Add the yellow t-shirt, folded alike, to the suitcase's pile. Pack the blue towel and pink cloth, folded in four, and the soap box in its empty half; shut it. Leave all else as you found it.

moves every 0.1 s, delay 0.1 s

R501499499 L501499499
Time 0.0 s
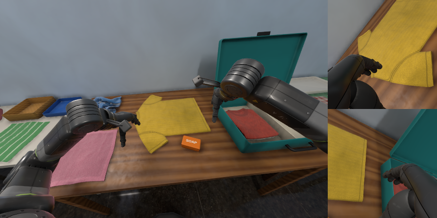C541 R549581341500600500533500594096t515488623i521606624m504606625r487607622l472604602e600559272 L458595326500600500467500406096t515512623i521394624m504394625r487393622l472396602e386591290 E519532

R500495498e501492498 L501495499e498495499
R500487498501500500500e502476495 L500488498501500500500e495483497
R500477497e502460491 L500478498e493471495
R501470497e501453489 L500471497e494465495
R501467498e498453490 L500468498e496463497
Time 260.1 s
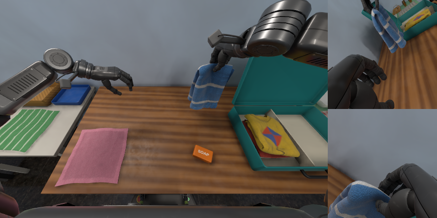C552 R548559352500597524501476597008t513538623i521561625m504561625r487558622l472558609e618527278 L454584347533594508409534477040t515480624i521426625m504425625r487425622l473424610e373562278 E500548

hold
R500498499
hold
hold
R500499499
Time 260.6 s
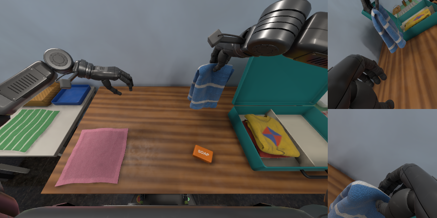C552 R548559352500597524501476597008t513538623i521561625m504561625r487558622l472558609e618527279 L454584347533594508409534477040t515480624i521426625m504425625r487425622l473424610e373562278 E500548

hold
B500498500
B498494500
B496487500
B493479500
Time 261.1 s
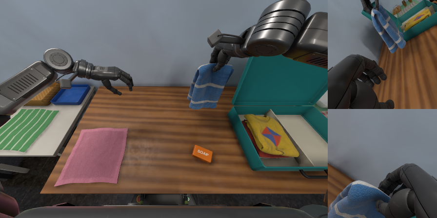C552 R548559352501597524501476597008t513538623i521561625m504561625r487558622l472558609e619527278 L455585346533594508409534476040t515480624i521426625m504425625r487425622l473424610e374562277 E500548

L504498498501500500500 B491471500
B489464500
R502499498 B488459500
B486454501
B485448501
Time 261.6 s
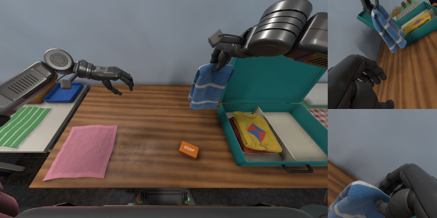C552 R548559351501597524501476597008t513538623i521561625m504561625r487558622l472558609e616527279 L455584346533594509409534477040t515480624i521426625m504425625r487425622l473424610e371562278 E500548

B483444501
B482440500
B480436500
B480433500
B479431500
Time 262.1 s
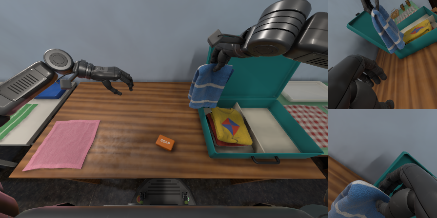C552 R548559352501597524501476597008t513538623i521561625m504561625r487558622l472558609e619527278 L455584347533594509409534477040t515480624i521426625m504425625r487425622l473424610e373562277 E500548

B479430501
B478429501
B479431501
B479431500
B480432500
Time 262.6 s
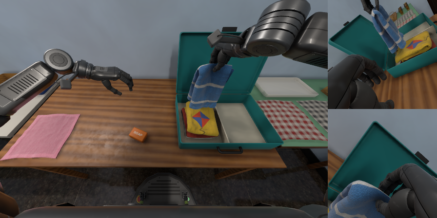C552 R548559352500597524501476597008t513538623i521561625m504561625r487558622l472558609e614527280 L454584347533594509409534477040t515480624i521426625m504425625r487425622l473424610e369562279 E500548

B481436500
B482440500
B483444501
B484448501
B486454500
